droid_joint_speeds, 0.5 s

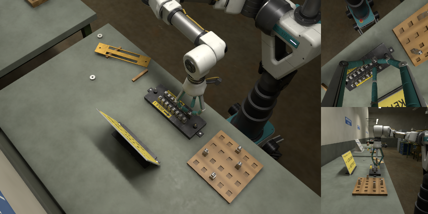R joints 103 37 -90 130 100 -90 60, 441 -47 84, 0 0 -100, 83 55 0, 22, tips 0 -17 199, 15 9 199, -15 9 200. Torso joints 311. Base. Camera 878 383 1090, -29 -43 -85, -83 56 0

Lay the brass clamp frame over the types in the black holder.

[0.01, 0.08, 0.01, 0.02, 0.02, -0.02, -0.06, 0.83, 0.000, -0.013, 0.000, 0.010, 0.005, 0.000, -0.010, 0.006, 0.000, 0.000, 0.000, 0.000, 0.000]
